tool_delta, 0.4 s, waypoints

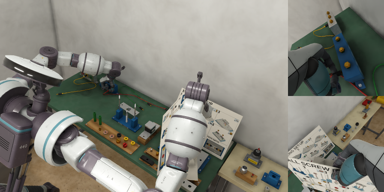R 274 865 959, -35 75 56, 86 50 -12, 0, tips 22 50 153, 31 66 153, 6 67 154. L -193 1312 1641, 15 98 -10, 86 -18 -47, 0, tips 24 -44 132, 27 -70 135, 9 -56 79. Base. Camera 2150, 4 63 77, 100 -6 0

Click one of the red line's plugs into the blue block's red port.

R501500500500500500500t509540479i497472485m501483491 L512503500t506476487i506524482m500500500 B500500500
